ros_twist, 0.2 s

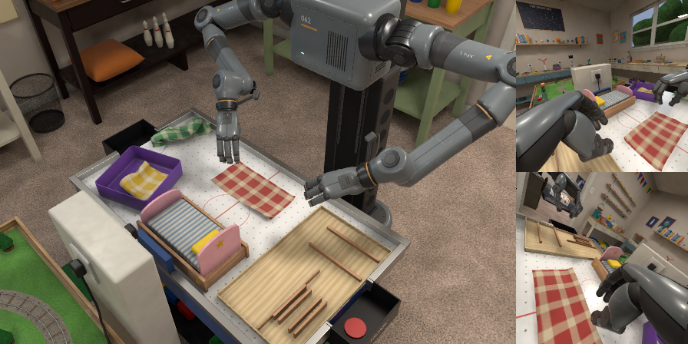R 441 -76 115, 11 17 -98, 75 63 20, 25, tips 16 26 123, 25 67 124, 6 67 125, -14 68 121. L 435 232 176, -2 -59 -81, -93 30 -20, 25, tips 17 -26 123, 25 -67 124, 6 -67 124, -14 -67 121. Base. Camera 1137 750 1070, -50 -52 -69, -70 72 -4

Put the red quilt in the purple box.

right_twist: {linear: {x: -0.012, y: 0.027, z: -0.003}, angular: {x: -0.10, y: 0.02, z: 0.32}}
right_gripper: {position: 0.048}
right_thumb: {thumb_x: 0.000, thumb_y: -0.057, thumb_z: 0.000}
right_index: {index_x: 0.005, index_y: 0.057, index_z: 0.000}
right_middle: {middle_x: 0.000, middle_y: 0.057, middle_z: 0.000}
right_ring: {ring_x: -0.005, ring_y: 0.048, ring_z: 0.005}
left_twist: {linear: {x: 0.000, y: 0.000, z: 0.000}, angular: {x: 0.00, y: 0.00, z: 0.00}}
left_gripper: {position: 0.025}
left_thumb: {thumb_x: 0.000, thumb_y: 0.000, thumb_z: 0.000}
left_index: {index_x: 0.000, index_y: 0.000, index_z: 0.000}
left_middle: {middle_x: 0.000, middle_y: 0.000, middle_z: 0.000}
left_ring: {ring_x: 0.000, ring_y: 0.000, ring_z: 0.000}
cmd_vel: {linear: {x: 0.000, y: 0.000}, angular: {z: 0.00}}
